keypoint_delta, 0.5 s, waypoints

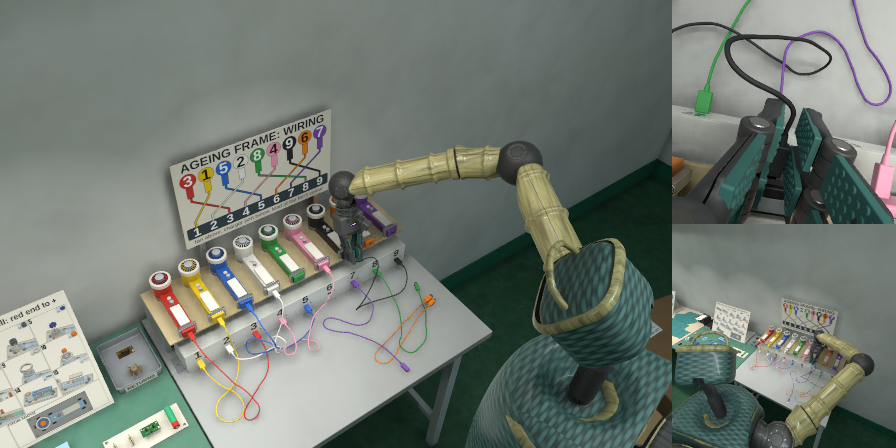R 81 1310 1264, 15 95 -26, -86 0 -51, 12. Camera 1464, 1 68 73, 100 -2 0

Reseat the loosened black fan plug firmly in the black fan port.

R528501461465510543486511553
